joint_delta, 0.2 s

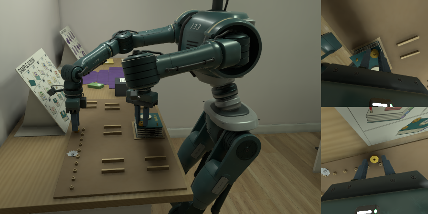R joints 81 4 -102 55 -90 74 -127, 552 -19 37, 0 0 -100, -3 -100 0, 40. L joints 84 25 -104 123 76 -79 153, 302 47 73, 0 -1 -100, 79 -62 0, 23. Torso joints 403. Base. Camera 414 1057 527, -17 -92 -36, -99 17 3

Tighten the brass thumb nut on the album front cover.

R501500500501500501501500 L527493477499516524245490 T499 B500500500
